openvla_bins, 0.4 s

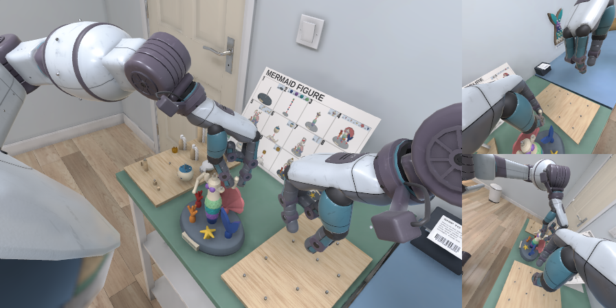R 107 114 421, -7 80 60, -52 -54 66, 7, tips 21 39 153, 24 78 155, 9 54 93. L 7 49 570, 3 89 45, -96 15 -22, 0, tips 21 -48 153, 24 -70 155, 9 -56 78. Camera 609, 8 -79 -60

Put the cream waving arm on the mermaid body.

128 128 128 128 128 128 13 128 128 128 128 128 128 128 128 128 130 134 138 136 98 106 0 128 128 128 128 128 128 128 128 128
